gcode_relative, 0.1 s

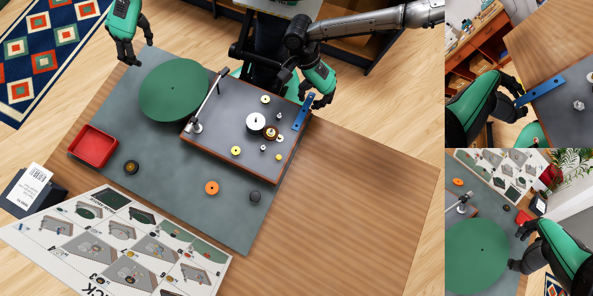R 442 -230 1050, 0 0 -100, 100 -8 0, 50, tips 15 14 124, 24 79 125, 6 79 125, -10 40 66, -22 39 60. L 337 216 905, 7 -5 -100, -8 -100 4, 24, tips 15 -25 124, 23 -64 125, 6 -63 125, -10 -42 57, -22 -41 51. Base. Camera 745 163 1588, -25 -18 -95, -40 92 -6

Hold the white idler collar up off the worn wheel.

T1 G91 G1 X0.0 Y0.0 Z0.0 A0.0 B0.0 C0.0 S49.9
T2 G91 G1 X0.0 Y0.0 Z0.0 A0.0 B0.0 C0.0 S33.0
T2 M100 (thumb) 0.0 -2.6 0.0
T2 M100 (ring) 0.0 -1.0 3.2
T2 M100 (little) -0.1 1.3 1.2
